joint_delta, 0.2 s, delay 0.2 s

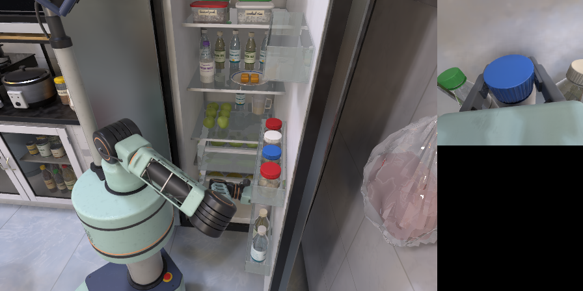R joints 79 98 45 122 -24 -96 -58, 494 -310 16, 71 -70 -10, -70 -71 0, 60. Torso joints 52. Camera -168 -791 855, 50 63 -59, 78 -62 -1

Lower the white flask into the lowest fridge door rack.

R486531473455478505524490
